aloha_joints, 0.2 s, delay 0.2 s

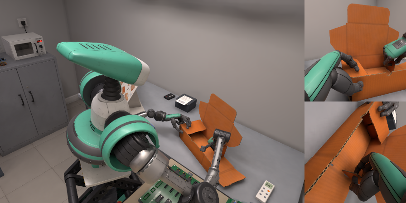R joints 52 41 -51 95 59 -65 -52, 567 -149 39, 40 -26 -88, 15 96 -22, 0, tips 18 37 106, 19 52 107, 6 45 63, -10 43 56, -22 42 51. L joints -5 13 -10 121 40 -34 12, 483 57 77, 37 -70 -62, -89 -6 -46, 35, tips 16 -22 124, 22 -62 123, 8 -83 125, -10 -40 63, -21 -40 57. Torso joints 260. Base. Camera -129 -663 843, 39 75 -54, 90 -44 5
[-0.092, 0.222, -0.179, 2.111, 0.701, -0.589, 0.212, 0.37, 0.016, -0.022, 0.124, 0.022, -0.062, 0.123, 0.008, -0.083, 0.125, -0.010, -0.040, 0.063, -0.021, -0.040, 0.057, 0.905, 0.709, -0.890, 1.661, 1.030, -1.127, -0.901, 0.00, 0.018, 0.037, 0.106, 0.019, 0.052, 0.107, 0.006, 0.045, 0.063, -0.010, 0.043, 0.056, -0.022, 0.042, 0.051, 0.260, 0.000, 0.000, 0.000]

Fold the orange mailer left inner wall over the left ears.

[-0.087, 0.218, -0.178, 2.104, 0.697, -0.596, 0.216, 0.13, 0.016, -0.027, 0.123, 0.023, -0.058, 0.124, 0.006, -0.069, 0.124, -0.010, -0.040, 0.059, -0.020, -0.041, 0.054, 0.906, 0.703, -0.894, 1.652, 1.028, -1.128, -0.902, 0.00, 0.017, 0.052, 0.097, 0.022, 0.037, 0.097, 0.006, 0.044, 0.064, -0.011, 0.043, 0.056, -0.021, 0.041, 0.051, 0.259, 0.000, 0.000, 0.000]
